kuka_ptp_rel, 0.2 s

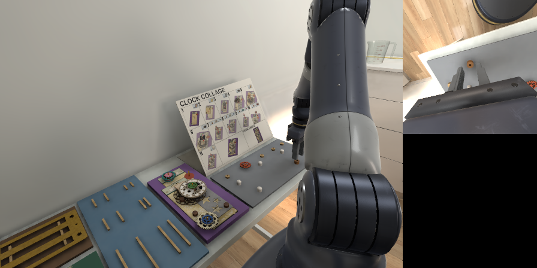R joints 55 51 80 0 48 -56, 343 -409 49, -1 0 -100, -2 100 0, 30. Torso joints 513. Base. Camera -15 310 537, 71 -54 -46, -63 -77 -7

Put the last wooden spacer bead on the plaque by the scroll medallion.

PTP_REL {A1 -0.05, A2 1.51, A3 0.22, A4 -0.01, A5 -1.74, A6 0.06}
GRIP(30.3)
